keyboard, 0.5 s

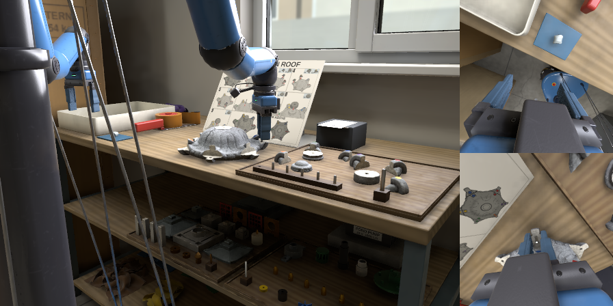R 101 249 1157, 0 100 0, 24 0 -97, 20. L -491 175 1285, 0 100 0, 90 0 -44, 94. Base. Camera 296, 0 25 97, 100 1 0

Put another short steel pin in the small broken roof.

R> a1 r40 s34
